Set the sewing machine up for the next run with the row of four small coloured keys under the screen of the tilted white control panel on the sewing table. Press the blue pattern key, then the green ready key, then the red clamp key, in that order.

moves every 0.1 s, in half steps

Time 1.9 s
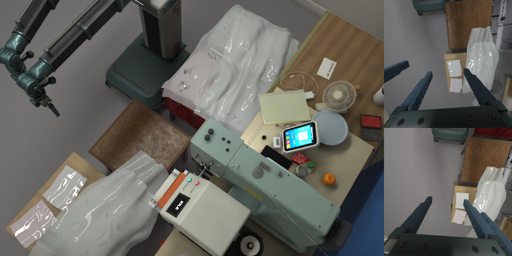C569 R331879446501600500581499441080e339816470 L354879417500600500581500441080e369816438

R501496503 L501496503500500500460
L511496505500498500460
L529496510500496500460
L553496516499494502500
L574496522496492503500
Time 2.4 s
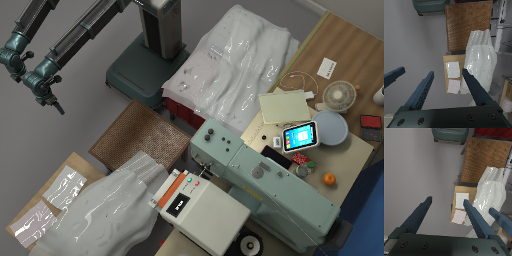C569 R331879446501600500581499441080e339816470 L362879419499600500583501444064e375816440

L592496527496488503460
L602496529496486503460
L606496529496484503460
L609496529495484504466
L610496527494482504500
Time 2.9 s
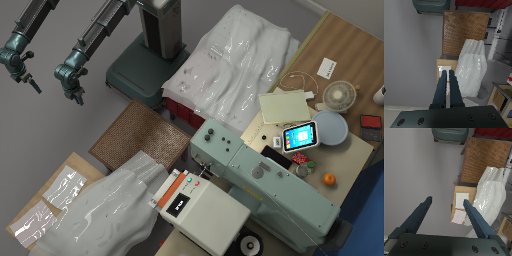C569 R331879446501600500581499441080e339816470 L389879426495600496590502456000e401816450

L610494527494480504500
L610494527494478504500
L609494524491478504500
L610494522491478504500
L611494521491476504500
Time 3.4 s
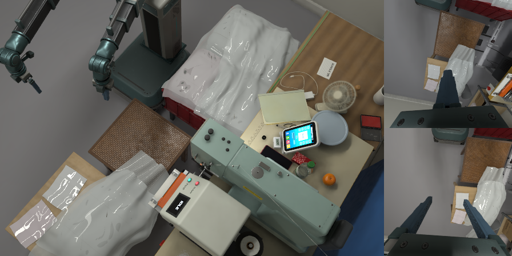C569 R331879446501600500581499441080e339816470 L419878431493599488597504475000e428816463

L610494518491474504500
L612492519489474503500
L610492518489472503500
L611492516490472502500
L612490514488470501500
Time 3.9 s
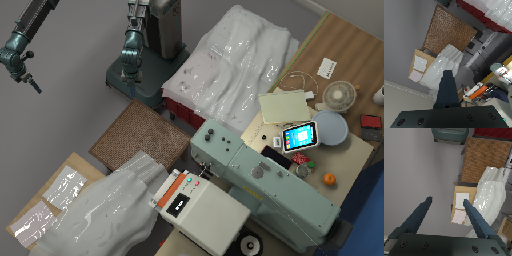C569 R331879446501600500581499441080e339816470 L448877435493597477600507499000e453816474

L613490513486470502500
L613488513486470502500
L614488511488470501500
L614488509487468500500
L615486507487468500500
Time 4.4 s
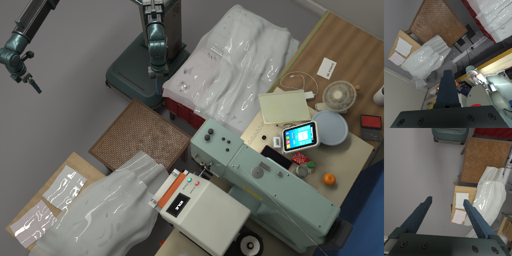C569 R331879446501600500581499441080e339816470 L479874436499593464596511526000e473816483

L614486504485468499500
L615484503485470499500
L615482503486470497500
L616482501486470497500
L615480498484470496500
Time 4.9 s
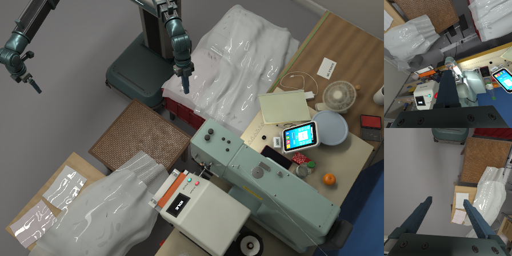C569 R331879446501600500581499441080e339816470 L509871436511588454586515549000e491816489

L616478496484470496500
L615478494485470495500
L616476492485472495500
L615476489483474494500
L614474488483476494500
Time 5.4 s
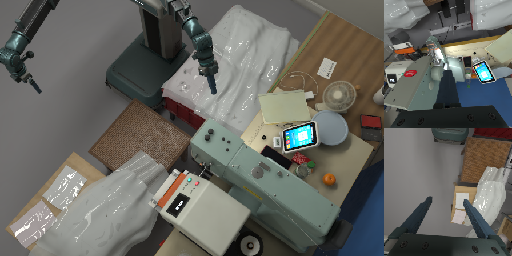C569 R331879446501600500581499441080e339816470 L540866433527580446571521567000e509816489

L613474486484476492500
L612472483484476492500
L612470479484478492500
L612468479484478492500
L611468476482480491500
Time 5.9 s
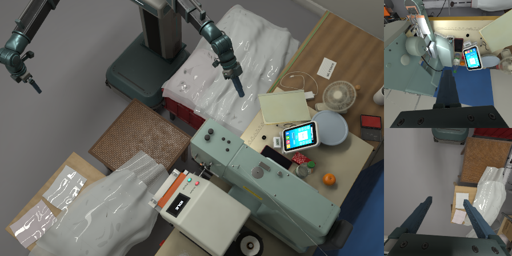C569 R331879446501600500581499441080e339816470 L570860427543569442558528577000e526816484

L610466473482480491500
L608466470483482489500
L605464466483482489500
L598466467485484490500
L586468468487486491500
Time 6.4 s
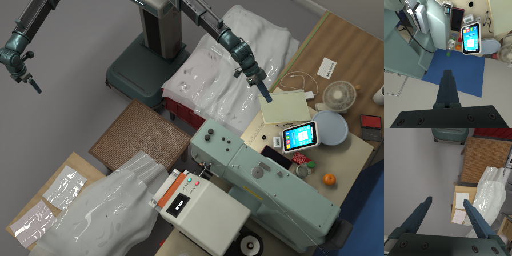C569 R331879446501600500581500441080e339816470 L598852417557557441548535580000e544816474

L570470473488490492500
L553476480490492493500
L531484491
L513490497496498498500
hold
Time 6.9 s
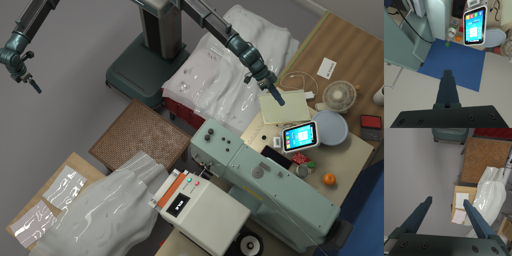C569 R331879446501600500581500441080e339816470 L608849413562552441546537581000e552816469

hold
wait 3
R499502502 L498500504
R499508502e500512500 L498508504e500512500
R499518502e500520500 L499516502e501520498
R499526502e502528501 L499524502e501528498
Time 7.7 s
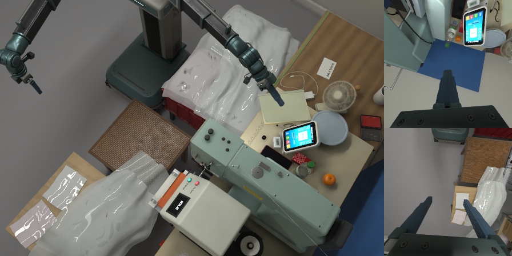C569 R331881446501600500581499441080e339818470 L607851413562552441546538581000e551818469

R500534504e502536501 L501532503e500536500
R500540504e502542501 L500538504e503542499
R499546502e500544500 L500546504e503544499
R499552502e500546500 L498552504e504546497
R499554502e500546500 L499552502e505546496
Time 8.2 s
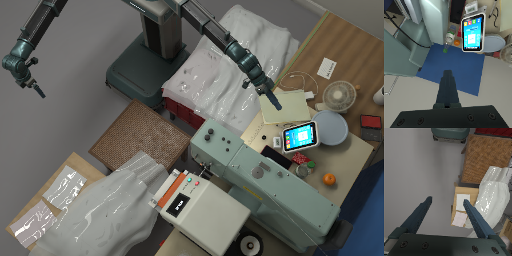C569 R331891446501600500581499441080e339829470 L607861413562552441546537581000e552829468

R500554504e502544501 L499550502e502544496
R499556502e500546500 L499548502e501546498
R499554502e500546500 L498546504e501546498
R499556502e500544500 L500548504e503544499
R500556504e502546501 L501548503e503546499
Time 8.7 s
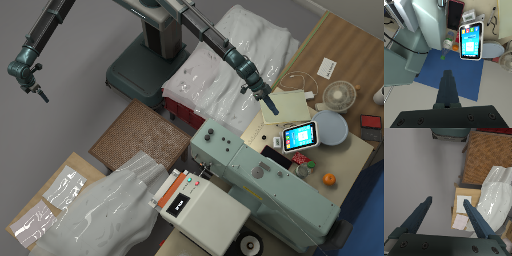C569 R331904446501600500581499441080e339842470 L607875413561553442545537581000e552842468

R500556504e502546501 L501548503e501546498
R499556502e500546500 L499548502e501546498
R499556502e500546500 L498548504e501546498
R499556502e500544500 L498548504e501544498
R499558502e500546500 L499548502e501546498
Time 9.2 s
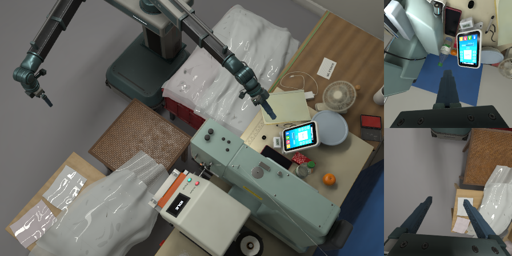C569 R331917446501600500581499441080e339854470 L607888413561553442545537581000e552854468

R499558502e500546500 L499548502e501546498
R501554503e502544501 L499544502e500544500
R501558503e502546501 L500548504e500546500
R499558502e500546500 L500548504e503546499
R499556502e500546500 L501548503e501546498
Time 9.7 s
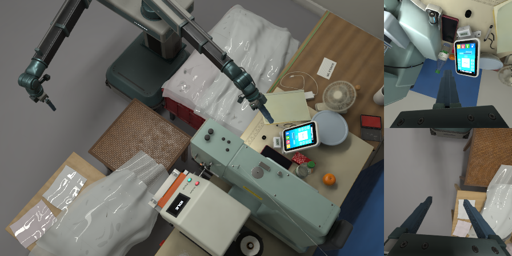C569 R331929446501600500581499441080e339867470 L607900413561553442545537581000e552867468

R498554504e500544500 L499544502e501544498
R500556504e502546501 L499546502e501546498
R499556502e500546500 L499548502e501546498
R499554502e500544500 L499546502e501544498
R499556502e500546500 L499548502e501546498
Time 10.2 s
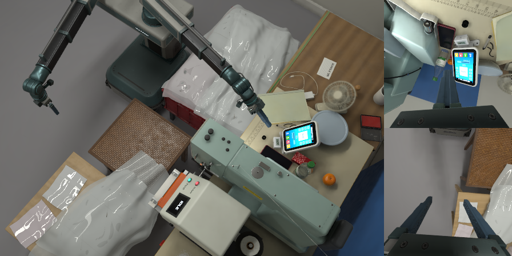C569 R331942446501600500581500441080e339879470 L607913413561553441545537581000e552879468

R499554502e500544500 L498546504e500544500
R499554502e500546500 L501546503e500546500
R501554503e502546501 L501544503e500546500
R501550503e502544501 L499542502e500544500
R499542502e500546500 L498536504e496546503
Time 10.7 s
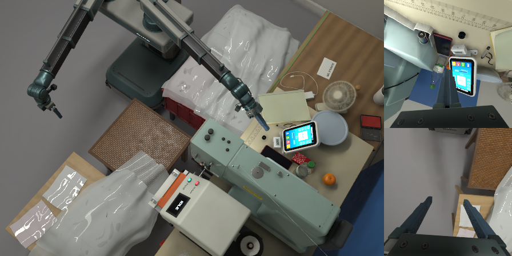C569 R331954446501600500581500441080e339892470 L607925413561553441545537581000e552892468

R499532502e500534500 L499526502e499534502
R499518502e500522500 L501516503e500522500
R501506503e500510500 L501506503e500510500
R499500502
hold
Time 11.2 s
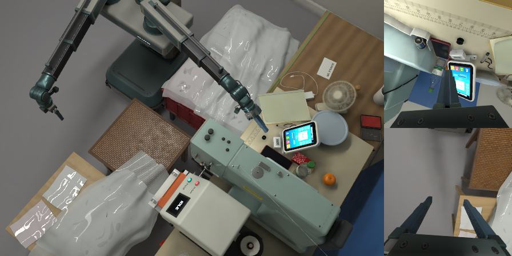C569 R331960446501600500581499441080e339897470 L608930413562552441546538581000e552897469

hold
hold
L517500502502500501500
L537506503503500504500
L557512502505500507500
L566516502507498508500
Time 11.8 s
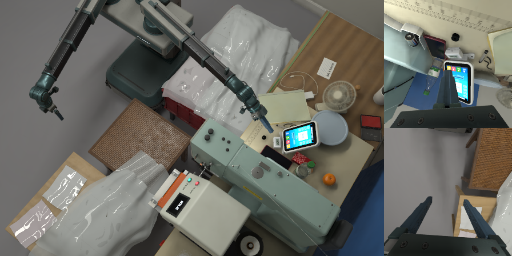C569 R331960446501600500581499441080e339897470 L616932413560556443544537582000e559897467

L568520503509498509500
L563522503510498512500
L556522504510498512500
L544520502508498511500
L532516503507500508500
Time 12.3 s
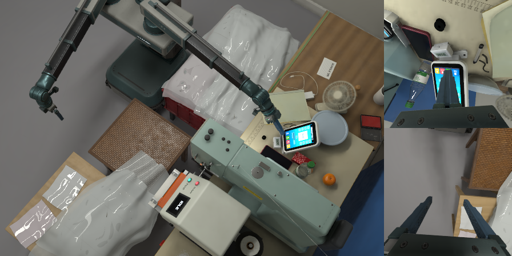C569 R331960446501600500581499441080e339897470 L631938412555566449540534586000e576897462

L521512502505500507500
L513508502504500505500
L508506502504500505500
L508504502503500504500
L508502502503500504500
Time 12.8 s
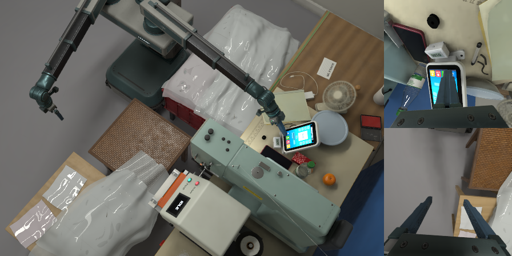C569 R331960446501600500581499441080e339897470 L634941412552570451538532587000e582897460

L505500503
hold
L496492500497498496500
L488486496496498495500
L488486480496500495500
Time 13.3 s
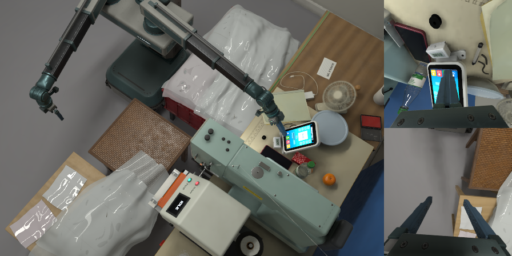C569 R331960446501600500581500441080e339897470 L633940412553569451538532587000e581897460

L493490465
L499494470
hold
hold
hold
hold
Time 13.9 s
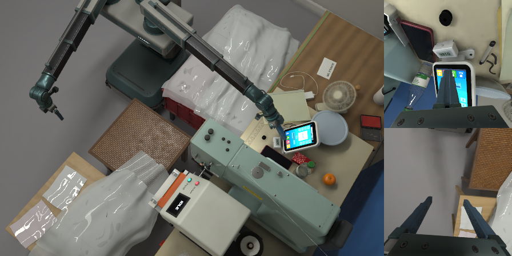C569 R331960446501600500581499441080e339897470 L633940407554568450539532586000e580897455

L504498502502500501500
L506502501503500504500
L509504500503500504500
L508504502503500504500
L507502504503500504500
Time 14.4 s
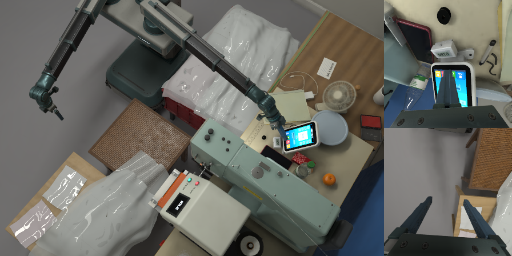C569 R331960446501600500581499441080e339897470 L634941406552570452538532587000e583897454

hold
L496492503497500496500
L487486498495500493500
L486484479
L494490463
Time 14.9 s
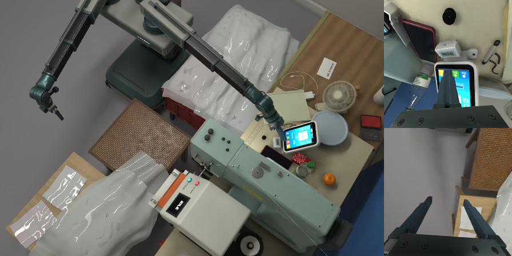C569 R331960446501600500581500441080e339897470 L633940404554568450539532586000e580897453

L502498470501500503500
L507504490503500504500
L508504502503500504500
L510502503503500504500
L505502503
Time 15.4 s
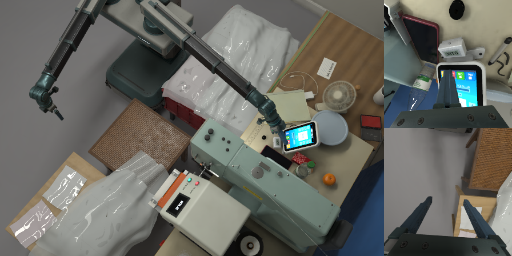C569 R331960446501600500581499441080e339897470 L634941401552571452538532587000e583897449

L504498502
R502498501 L495492502497500496500
L486484502495500493500
L476474503491500491500
L473472504489500490500
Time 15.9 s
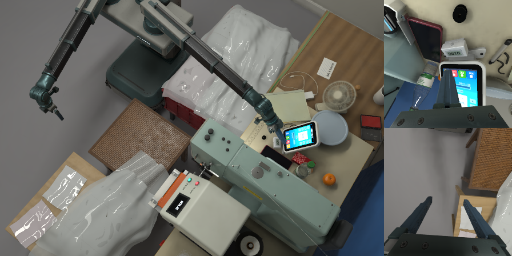C569 R331960446501600500581500441080e339897470 L631939401555566449539533586000e579897450

L481478502492500494500
L493488501
hold
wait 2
L481484506496500494540
L460472513492500489540
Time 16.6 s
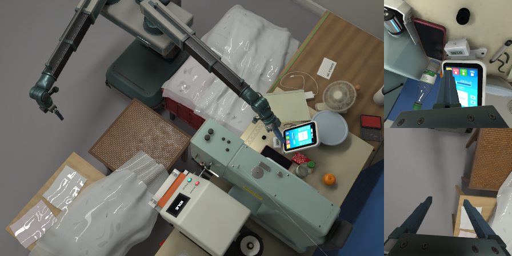C569 R331960446501600500581500441080e339897470 L628936401557562447541535584000e574897453

L436466528488500487540
L426466539488500487540
L422470548492500489540
L422476552493500492540
L430482550494500495540
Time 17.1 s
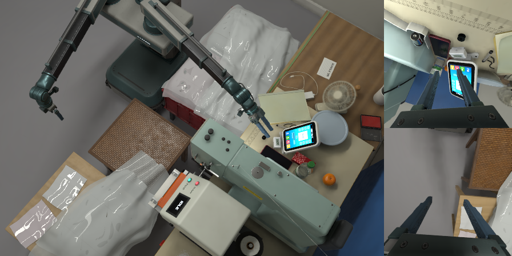C569 R331960446501600500581500441080e339897470 L610930411563552442544538581051e553897466

L440486543496500495529
L455490535
L466492527
L480494517
hold
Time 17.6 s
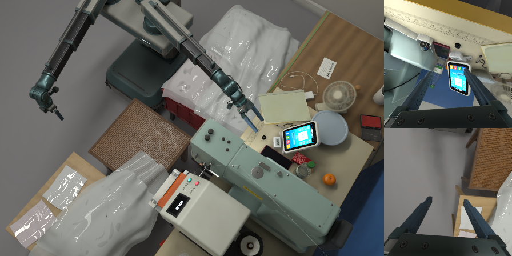C569 R331960446501600500581500441080e339897470 L599928419564549441545538581080e542897476

L499496502500500500500
hold
hold
hold
hold
